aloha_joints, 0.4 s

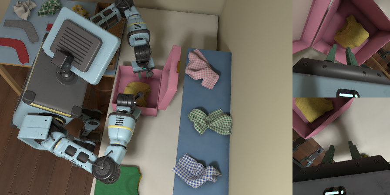R joints 131 28 -89 118 98 -87 22, 414 -60 966, 6 8 -99, 93 -37 3, 45. L joints 133 49 -95 120 99 -87 3, 439 192 949, 2 -5 -100, -93 -38 -1, 30. Torso joints 368. Base. Camera 578 -639 2399, -7 43 -90, 99 13 -1
[2.319, 0.854, -1.652, 2.102, 1.736, -1.521, 0.056, 0.27, 2.292, 0.495, -1.546, 2.063, 1.717, -1.514, 0.381, 0.41, 0.368, 0.000, 0.000, 0.000]

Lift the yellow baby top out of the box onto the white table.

[2.267, 0.903, -1.634, 2.068, 1.718, -1.508, -0.294, 0.27, 2.252, 0.295, -1.540, 1.877, 1.695, -1.508, 0.263, 0.36, 0.368, 0.000, 0.000, 0.000]
